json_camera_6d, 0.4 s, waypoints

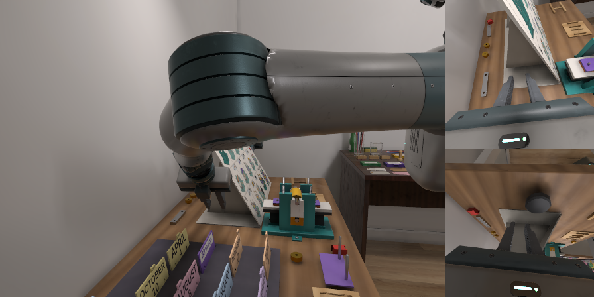R 87 87 1215, -20 84 -51, 94 2 -35, 28. L -20 159 817, 17 58 79, 98 -1 -21, 34. Camera 363, -3 -98 -17
{"right": {"position": [0.087, 0.087, 1.215], "rotation": [0.280, 0.549, 0.788, 0.938, 0.017, -0.346], "gripper": 0.028}, "left": {"position": [-0.020, 0.159, 0.817], "rotation": [0.112, -0.813, 0.571, 0.979, -0.009, -0.205], "gripper": 0.034}}

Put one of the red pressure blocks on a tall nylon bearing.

{"right": {"position": [-0.018, 0.091, 1.241], "rotation": [0.688, 0.473, 0.551, 0.568, 0.121, -0.814], "gripper": 0.037}, "left": {"position": [-0.112, 0.164, 0.865], "rotation": [-0.037, -0.735, 0.677, 0.999, -0.037, 0.015], "gripper": 0.061}}
